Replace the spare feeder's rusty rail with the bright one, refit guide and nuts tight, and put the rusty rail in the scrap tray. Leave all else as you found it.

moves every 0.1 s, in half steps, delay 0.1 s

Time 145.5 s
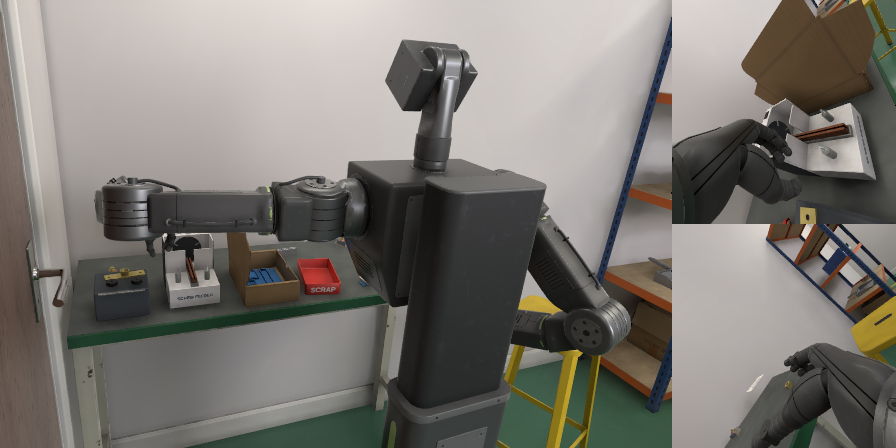C520 R584640558436494576576496564080t513490603i518589604m503590605r489590602l476588586e636615458 L407627535490598519434507425030t512481604i520440605m505439605r491466556l482467550e423569445

L589518525509588524500e494498538
L574518521507570521500e492498535
L553512515504552514500
L530506508503528507500
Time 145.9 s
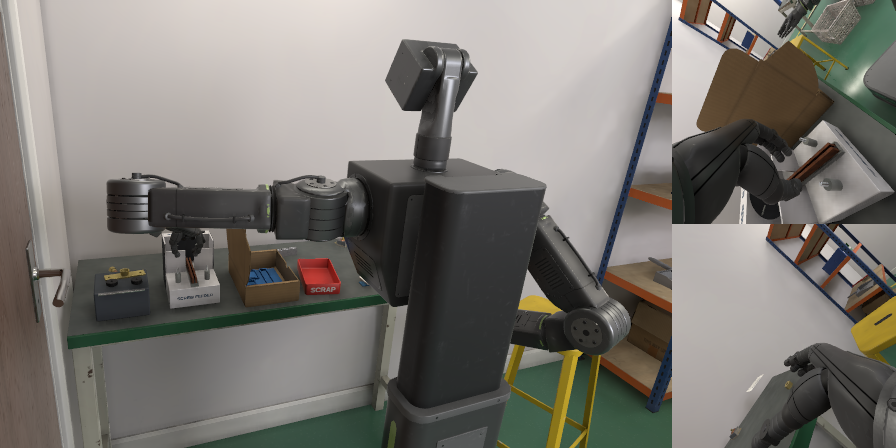C520 R584640558436495576576496564080t513490603i518589604m503590605r489590602l476588586e636615457 L418630539488596527410501455030t512481604i520440605m505439605r491466556l482467550e422569451

L514502502
hold
hold
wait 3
L500516504i500501500
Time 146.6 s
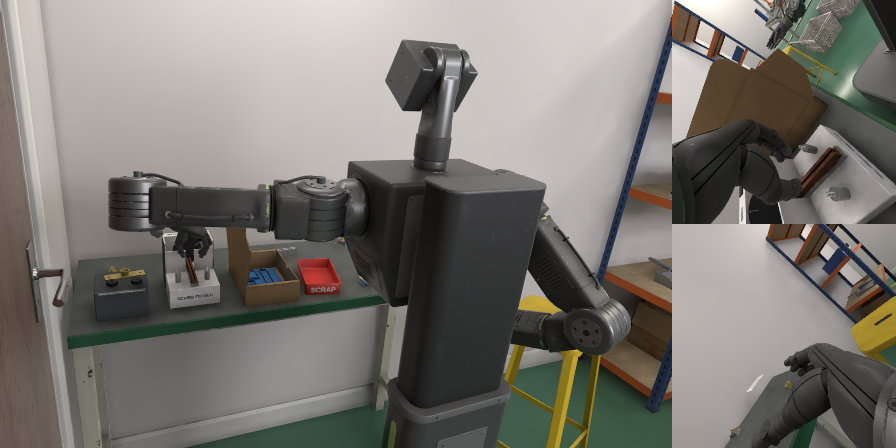C520 R584640558436494576576496564080t513490603i518589604m503590605r489590602l476588586e636615457 L420630539488595528408500460030t512481604i520440605m505439605r491466556l482467550e422569452

L497532508t501495499i500503499m500503499r500500499l501500499
L497546512498502501500t500499500i500502500m500502500r501500500
L495548513t500497500i500502500m500502500r500500499
L497540512t501491498i500504499m500504499r500500498l500499499
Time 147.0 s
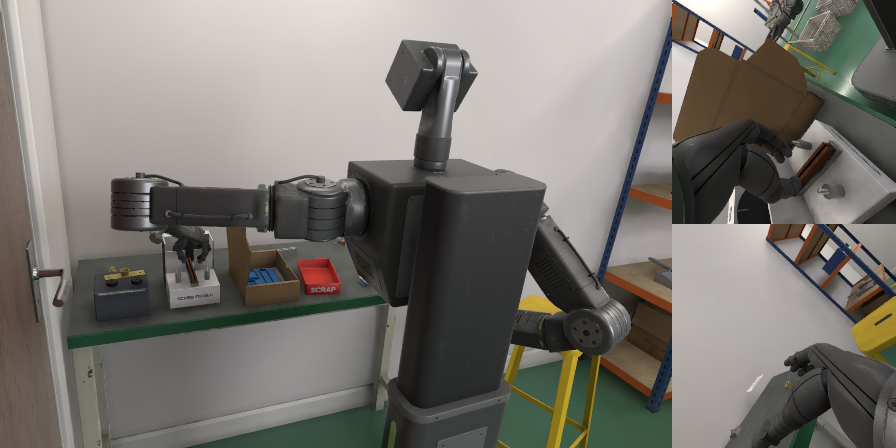C520 R584640558436495576576496564080t513490603i518589604m503590605r489590602l476588586e636615457 L419637541488595528408500461025t513479604i520442605m505441605r492466555l483467550e422571456

L498530510t500499500i500501500m500501500r499500500l500500501
L499522507t500494499i500503499m500504499r500500499l500500499
L500518504t499505502i500498501m500499501r500500501l500500501
Lr500500501
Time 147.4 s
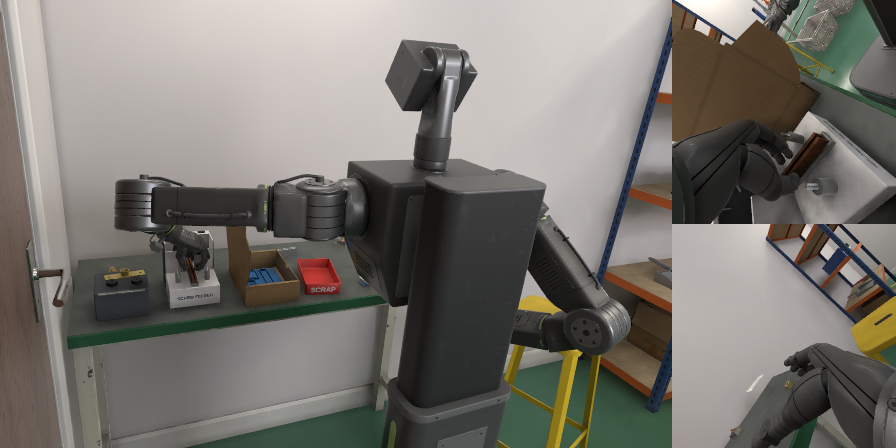C520 R584640558436495576576496564080t513490603i518589604m503590605r489590602l476588586e636615457 L418642542488595528408500461018t513474603i520444605m505444604r492466554l482467549e422572459

Lt500505501
Lt500502500
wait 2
Lt500496500i500503500m500503500
Lt500495500i500505500m500505500
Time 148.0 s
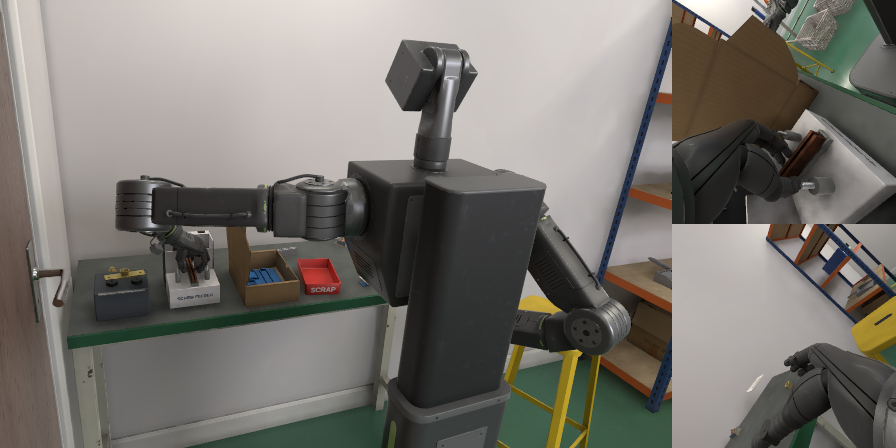C520 R584640558436494576576496564080t513490603i518589604m503590605r489590602l476588586e636615457 L418643543488595528408500461021t513477605i520444605m505444605r491466555l482467550e422573459

Lt500495500i500505500m500505500
Lt500495500i500506500m500505500
Lt500496500i500506500m500505500
Lt500496500i500506500m500505500
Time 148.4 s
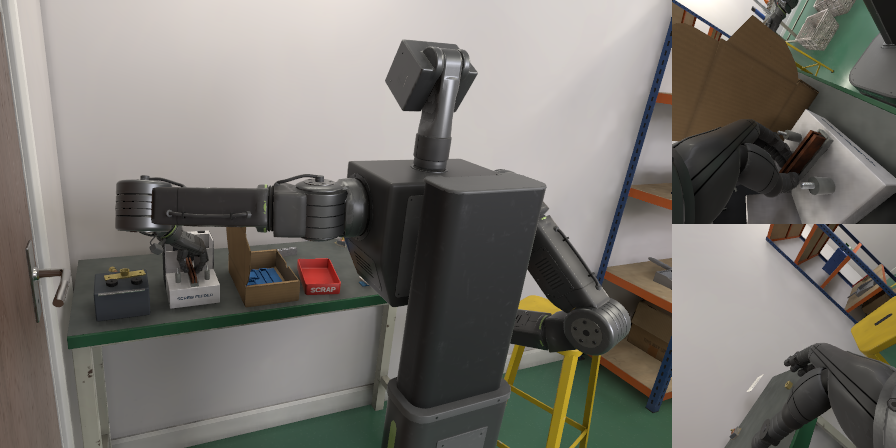C520 R584640558436495576576496564080t513490603i518589604m503590605r489590602l476588586e636615457 L418643543488595528408500461010t513473605i520450606m505450606r491466555l482467550e422573459

Lt500501500m500505500
Lt500496499i500502499m500501499
Lt501491497i499504498m500502498r500500498l500500499
Lt501486495i499505497m499504497l500500498
Li499506498r500500497l501500498
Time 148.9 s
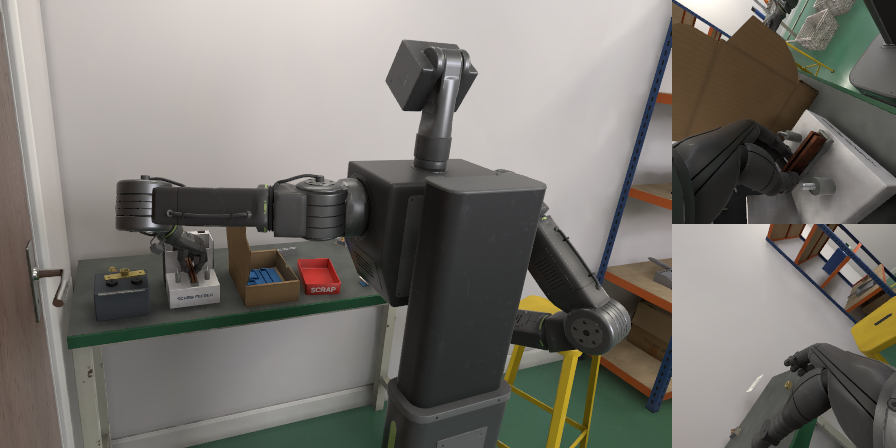C520 R584640558436495576576496564080t513490603i518589604m503590605r489590602l476588586e636615457 L418643543488595528408500461008t513472604i520451605m506451605r492466554l482467549e422573459

L502486499t501488496m499505498l501500498
L504474498i499507498m500506498r500500498l501500498
L505466496r500500498
L507462488r500500498l500500498
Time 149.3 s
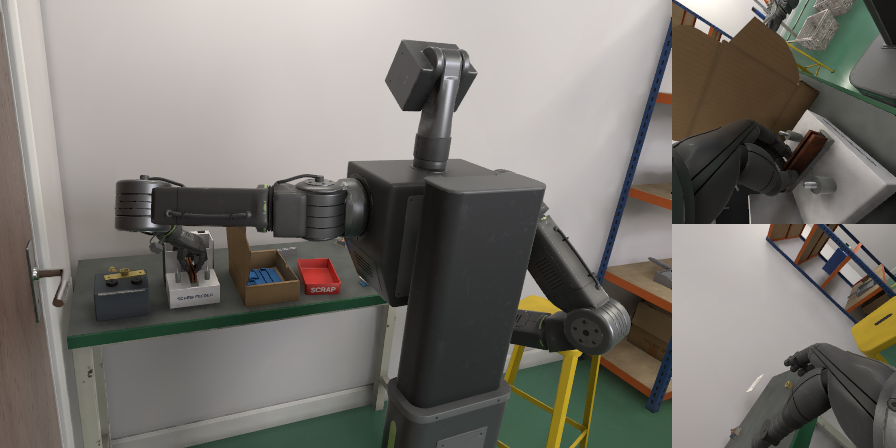C520 R584640558436495576576496564080t513490603i518589604m503590605r489590602l476588586e636615457 L418640542488595527408500461008t513471604i520451606m505451605r492466552l483467547e422572458

L518458467
L527452445r500500498l500500498
L539434433
L546414439
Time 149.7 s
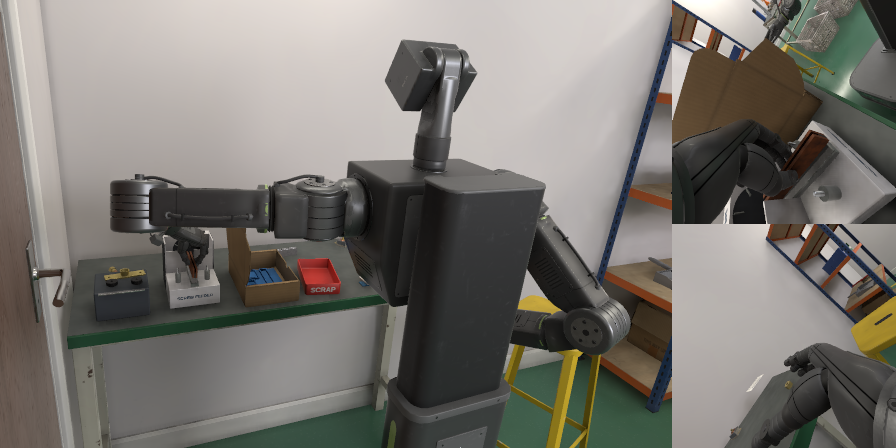C520 R584640558436495576576496564080t513490603i518589604m503590605r489590602l476588586e636615458 L422632535488595528408500461008t513471604i520451606m506451606r492467550l482467545e423570448

L549394468r500499498l500499498
L548380500
L546372523
L544370533
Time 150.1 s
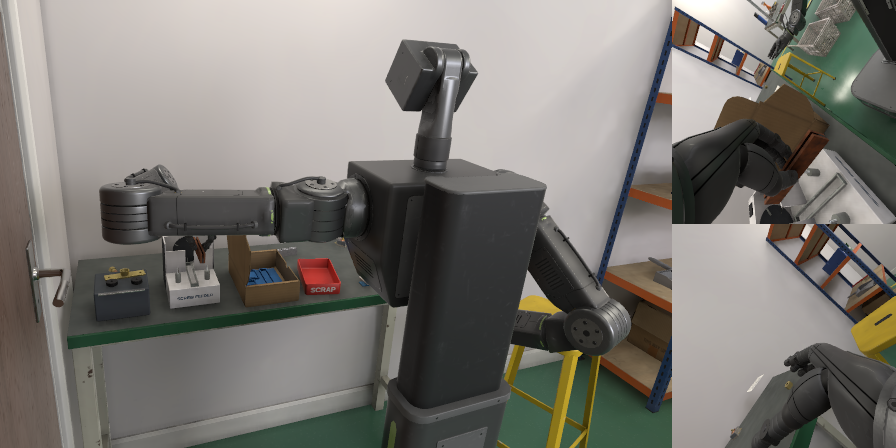C520 R584640558436494576576496564080t513490603i518589604m503590605r489590602l476588586e636615457 L429616532488595528408500461008t513471604i520451606m506451606r492466548l482466543e424568441

L546372536e496470533
L551374538500498500500m499506497r500499499l500499500e493464543
L554380541e494460549
L556390540e496462548
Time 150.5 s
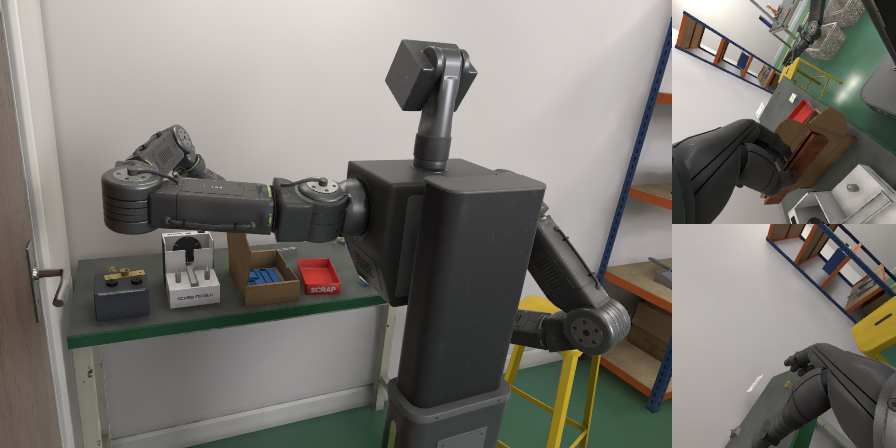C520 R584640558436494576576496564080t513490603i518589604m503590605r489590602l476588586e636615458 L438592539487595527408499460008t513471604i520451606m505451605r492465547l482465543e423562448

L547412533e499464545
L536434525
L520462515
hold
